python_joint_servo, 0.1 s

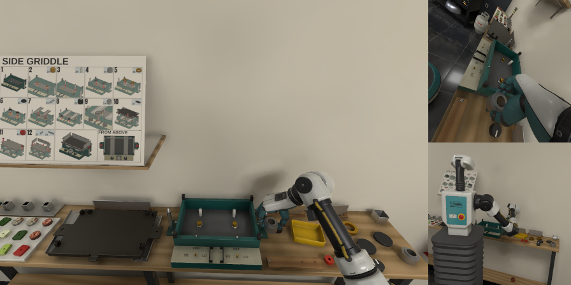R joints 22 36 101 68 -94 -44, 473 -320 110, 0 0 -100, 50 87 0, 39, tips 15 20 124, 24 73 125, 6 74 125, -10 41 57, -22 41 51. Torso joints 391. Base. Head -13 28. Camera 87 -27 680, 85 -20 -49, -23 -97 0
arm.servo_j([0.379, 0.632, 1.757, 1.181, -1.647, -0.770])
arm.gripper.move(0.039)
arm.move_thumb(0.015, 0.020, 0.124)
arm.move_index(0.024, 0.073, 0.125)
arm.move_middle(0.006, 0.074, 0.125)
arm.move_ring(-0.010, 0.041, 0.057)
arm.move_little(-0.022, 0.041, 0.051)
torso.move(0.391)
base.move(0.000, 0.000, 0.000)
head.move(-0.228, 0.491)

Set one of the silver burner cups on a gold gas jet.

arm.servo_j([0.475, 0.456, 1.783, 1.030, -1.774, -0.706])
arm.gripper.move(0.024)
arm.move_thumb(0.015, 0.033, 0.122)
arm.move_index(0.023, 0.066, 0.123)
arm.move_middle(0.006, 0.067, 0.123)
arm.move_ring(-0.010, 0.042, 0.056)
arm.move_little(-0.022, 0.042, 0.050)
